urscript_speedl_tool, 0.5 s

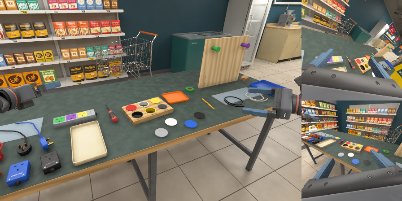R 368 305 538, -80 20 57, 52 -27 81, 110. L -396 266 558, 21 21 96, 93 -33 -13, 110. Camera 551, 0 50 87, 100 0 0

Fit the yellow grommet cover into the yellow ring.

speedl(in_tool([0.000, 0.000, 0.000, 0.00, 0.00, 0.00]), a=5) # right
rq_move(0) # right
speedl(in_tool([0.009, 0.017, 0.059, -0.03, -0.08, 0.02]), a=5) # left
rq_move(0) # left
